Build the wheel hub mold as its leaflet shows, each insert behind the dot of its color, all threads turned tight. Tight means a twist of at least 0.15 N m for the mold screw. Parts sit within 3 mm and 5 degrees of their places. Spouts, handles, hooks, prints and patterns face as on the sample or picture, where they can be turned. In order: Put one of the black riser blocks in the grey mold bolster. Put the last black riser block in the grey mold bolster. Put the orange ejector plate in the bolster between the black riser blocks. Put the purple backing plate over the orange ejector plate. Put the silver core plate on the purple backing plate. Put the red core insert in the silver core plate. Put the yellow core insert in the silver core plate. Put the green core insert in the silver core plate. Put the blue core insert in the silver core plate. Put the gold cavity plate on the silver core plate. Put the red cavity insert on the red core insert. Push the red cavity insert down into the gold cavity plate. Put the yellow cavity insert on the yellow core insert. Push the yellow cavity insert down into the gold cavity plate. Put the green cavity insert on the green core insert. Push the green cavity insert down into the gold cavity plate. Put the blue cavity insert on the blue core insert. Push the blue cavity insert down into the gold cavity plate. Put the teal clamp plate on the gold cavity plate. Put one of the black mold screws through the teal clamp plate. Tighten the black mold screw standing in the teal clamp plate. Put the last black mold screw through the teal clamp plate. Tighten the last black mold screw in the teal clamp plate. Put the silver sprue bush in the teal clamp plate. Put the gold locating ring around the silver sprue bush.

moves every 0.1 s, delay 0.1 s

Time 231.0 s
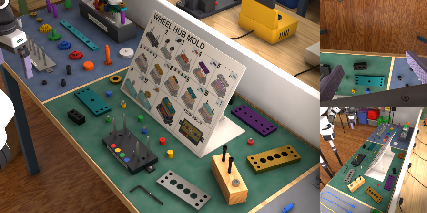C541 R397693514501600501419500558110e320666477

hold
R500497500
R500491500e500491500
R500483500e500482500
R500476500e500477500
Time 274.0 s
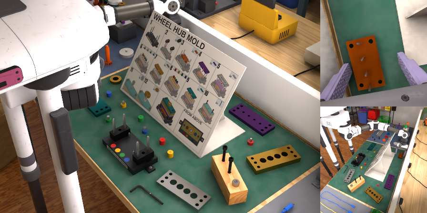C541 R518748599517596479421501438082e429689567

hold
R500500500500500500460
R500500500500499500460
R500500500500499500460
R500500500500500500500
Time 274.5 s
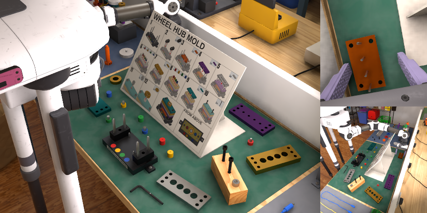C541 R518749599517596479422501438082e429689567

R500500500500500500460
R500500499500500500460
R500500499500500500460
R500499500500500500490
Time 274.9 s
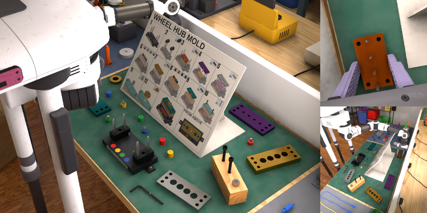C541 R518749599518596479422501438049e429689567

R500499500500500500490
R500500500500500500490
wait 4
R500493500
R500485500
R500472500
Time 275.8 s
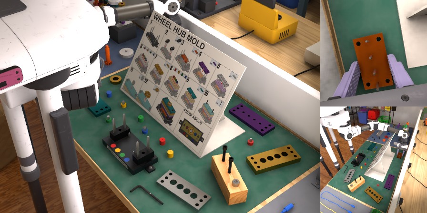C541 R518748599517596479422501438049e429689567

R500461500
R500451501
R499447501500501500500
R500445500
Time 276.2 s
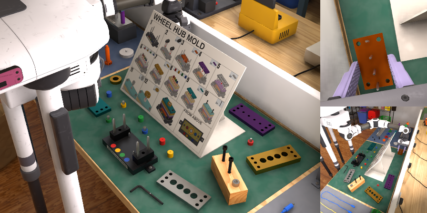C541 R518733599518596479422501438049e429681567

R500445500
R500445500
R499446500
R499446501499500501500
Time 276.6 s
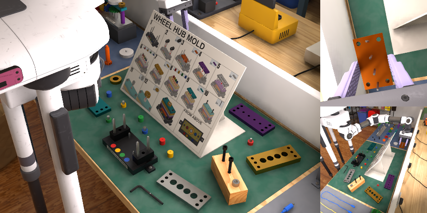C541 R518709599518596479421501438049e431669566

R500446501
R501450500
R500456500
R500468500
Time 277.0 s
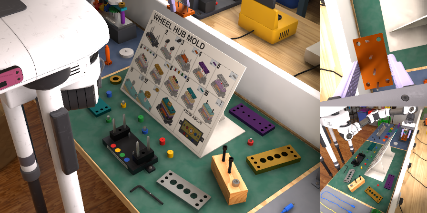C541 R518687599517596478421500438049e436658565

R500480500
R500491500
R500497500
hold
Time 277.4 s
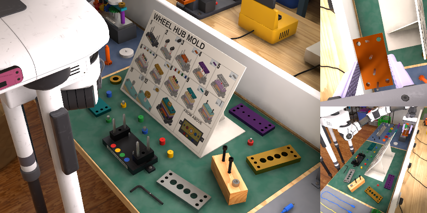C541 R518677599517596478421500438049e439653564

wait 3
B498497500
B494491500
B488484500
B484479500
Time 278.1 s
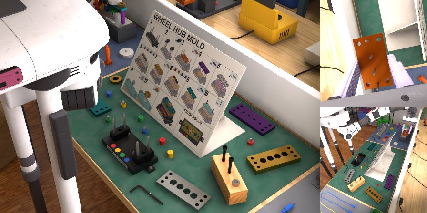C541 R518677597517596478421500438049e439653562

B480473500
B477469500
B474465500
B472461500
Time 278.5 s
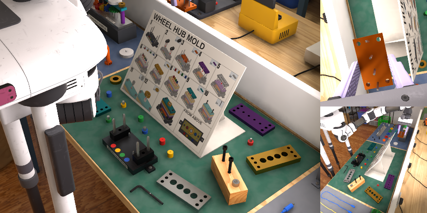C541 R519677584517596478421500438049e439653548

B470459500
B469458500
B469458499
B469458499
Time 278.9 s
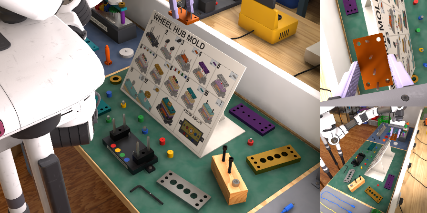C541 R519677562517596478421500438049e439653527

B470460500
B472462500
B475466500
B478470500
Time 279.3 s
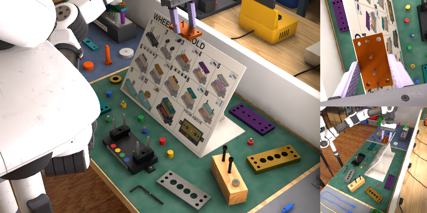C541 R519677541517596478421500439049e440653506

B482475500
B486480500
B490487500
B494493500
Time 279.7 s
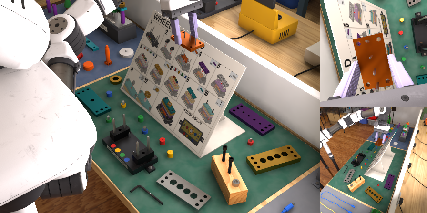C541 R520677527517596478421500439049e440653492

hold
hold
hold
hold
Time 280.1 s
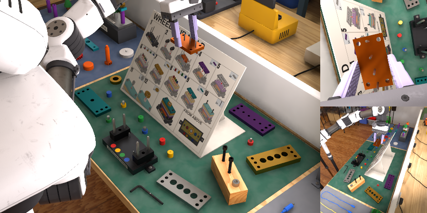C541 R520677525517596478421500439049e440653490

hold
R496503496
R491508492
R482516485
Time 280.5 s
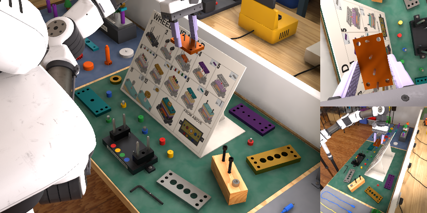C541 R519678524517596478421500439049e439654490

R474523479
R469529474500501500500
R466531472
R465532470
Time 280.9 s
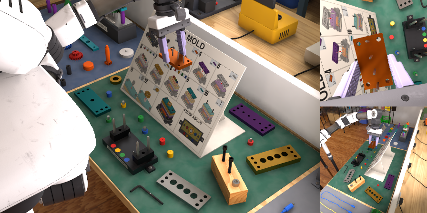C541 R509687516517596479421500439049e423659488

R465533470
R465533470
R466533470499501500500
R466532470e459518477
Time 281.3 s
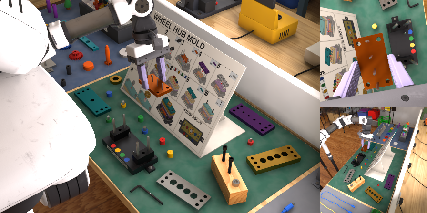C541 R495701503517596479421500439049e404668483

R467533471500501500500
R472539476
R480545483
R490548492
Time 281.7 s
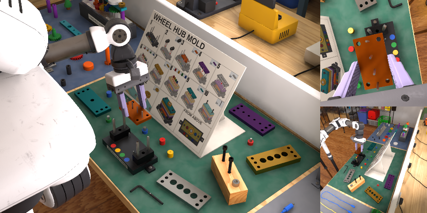C541 R481716492516596479420500440049e388677473

R497545498
R500533500
R500520500
R500509500
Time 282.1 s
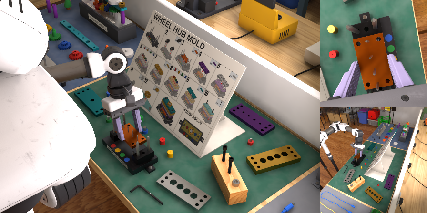C541 R479735489516596478420500440049e385687470

hold
hold
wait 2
R500501500
R500502500500499500500
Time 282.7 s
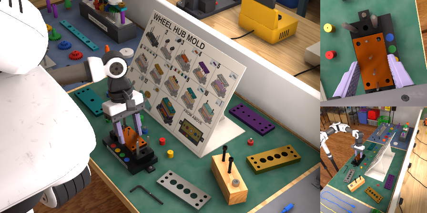C541 R479737490516596478420500440049e385688470

R500504500
R500504500
R500505500
R500505500
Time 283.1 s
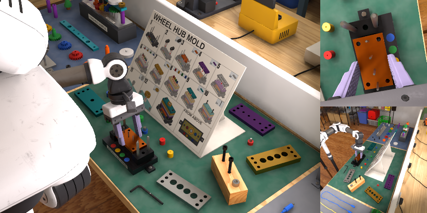C541 R479739489516596478420500440049e385689470

R499504500
R499504500
R500503500
R500502500
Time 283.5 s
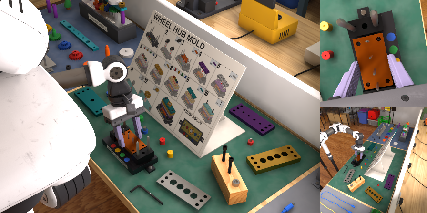C541 R478741490516596478420500440049e384690469

hold
hold
hold
R500503500
R500507500
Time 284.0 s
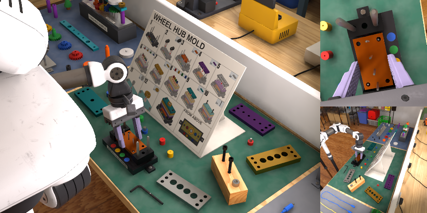C541 R478741490516596478420500440049e385690470

R500507500
R500505500
hold
hold
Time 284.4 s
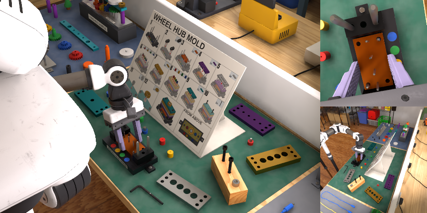C541 R478744490516596478420500440049e385691469

hold
hold
R500499500500500500513
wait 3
R500499500
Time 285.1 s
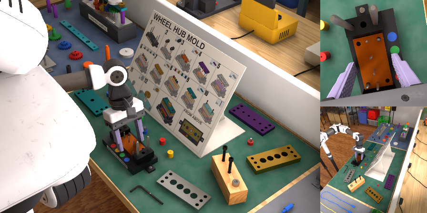C541 R478744490516596478420500440062e385691469

R500494500
R499486500
R499473500
R499462500501500501512
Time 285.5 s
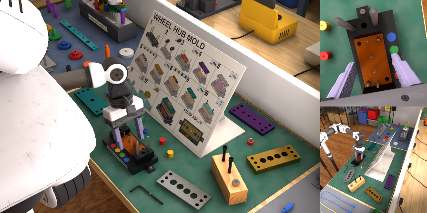C541 R478741490516596478420500440062e385690469

R499453501504500503500
R499448502507500505500
R499446502508500506500
R499447502507500506500
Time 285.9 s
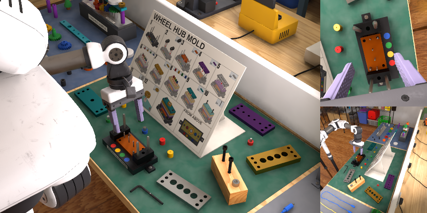C541 R478722490513598484420500439074e386678471

R498451502507500505500
R498457502506500505500
R499469502504500504500
R500481501502501502500
